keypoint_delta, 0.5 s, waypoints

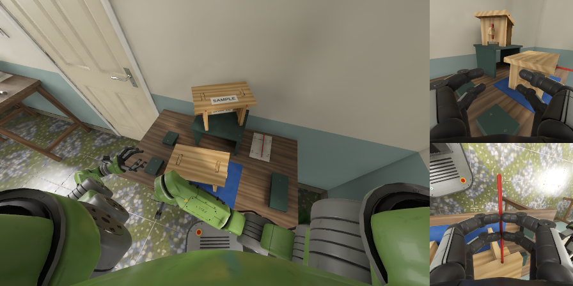R -221 675 152, -33 94 7, -92 -34 19, 0, tips 18 -9 130, 18 8 130, -18 8 131, -18 -9 131. L -385 661 358, 89 0 46, 46 -1 -89, 56, tips 18 36 136, 18 -36 136, -18 -37 147, -18 38 146. Base. Camera 835, 0 83 55, 100 0 0

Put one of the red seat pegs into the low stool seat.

R507500534497499501505502499t500502499i500496498m500494497r500507496 L500500500502500496498500504t500499500i500500500m500500500r500500500 B500500500
